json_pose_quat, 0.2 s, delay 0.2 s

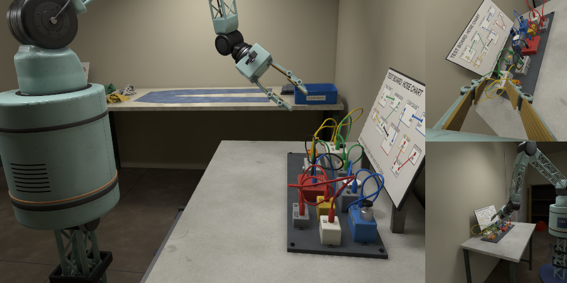R 457 -663 225, -36 -73 -58, -25 67 -70, 65. Base. Camera -886 -612 501, 93 18 -31, 17 -98 -5
{"arm": {"position": [0.457, -0.663, 0.225], "rotation": [0.222, 0.039, -0.888, 0.401], "gripper": 0.065}, "base": [0.000, 0.000, 0.000]}

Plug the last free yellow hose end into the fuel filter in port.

{"arm": {"position": [0.445, -0.654, 0.227], "rotation": [0.237, 0.197, -0.873, 0.378], "gripper": 0.072}}
